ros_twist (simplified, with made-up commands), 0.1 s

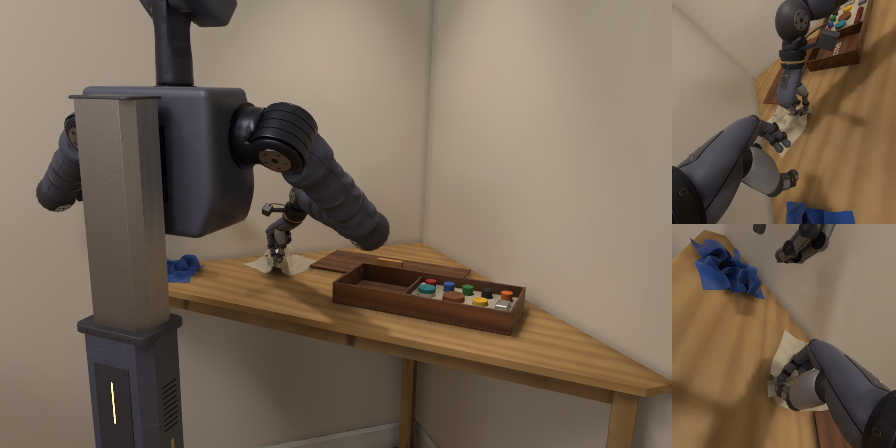R 519 41 57, 0 0 -100, 46 89 0, 0, tips 15 40 123, 17 55 124, 7 45 63, -10 43 56, -22 42 51. L 447 193 171, 0 0 -100, -71 70 0, 34, tips 15 -22 124, 24 -72 125, 6 -72 125, -10 -40 66, -21 -39 60. Base. Camera -895 -743 550, 89 38 -24, 40 -92 1

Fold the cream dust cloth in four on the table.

right_twist: {linear: {x: -0.057, y: -0.043, z: 0.010}, angular: {x: 0.00, y: 0.00, z: 0.00}}
right_gripper: {position: 0.000}
right_thumb: {thumb_x: 0.000, thumb_y: 0.000, thumb_z: 0.000}
right_index: {index_x: 0.000, index_y: 0.000, index_z: 0.000}
right_middle: {middle_x: 0.000, middle_y: 0.000, middle_z: 0.000}
right_ring: {ring_x: 0.000, ring_y: 0.000, ring_z: 0.000}
right_little: {little_x: 0.000, little_y: 0.000, little_z: 0.000}
left_twist: {linear: {x: 0.000, y: 0.000, z: 0.000}, angular: {x: 0.00, y: 0.00, z: 0.00}}
left_gripper: {position: 0.034}
left_thumb: {thumb_x: 0.000, thumb_y: 0.000, thumb_z: 0.000}
left_index: {index_x: 0.000, index_y: 0.000, index_z: 0.000}
left_middle: {middle_x: 0.000, middle_y: 0.000, middle_z: 0.000}
left_ring: {ring_x: 0.000, ring_y: 0.000, ring_z: 0.000}
left_little: {little_x: 0.000, little_y: 0.000, little_z: 0.000}
cmd_vel: {linear: {x: 0.000, y: 0.000}, angular: {z: 0.00}}
